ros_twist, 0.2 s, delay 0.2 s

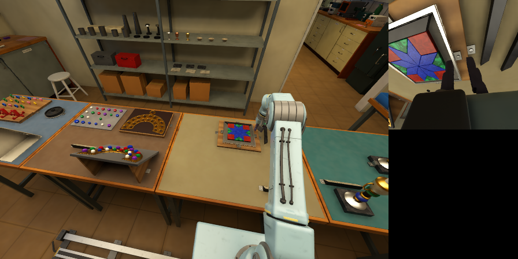R 721 -63 63, 0 9 -100, -7 -99 -9, 23. Base. Camera 20 199 702, 70 12 -71, 17 -99 0

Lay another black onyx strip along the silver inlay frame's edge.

twist: {linear: {x: 0.013, y: -0.076, z: -0.042}, angular: {x: -0.12, y: 0.00, z: -0.06}}
gripper: {position: 0.023}
cmd_vel: {linear: {x: 0.000, y: 0.000}, angular: {z: 0.00}}
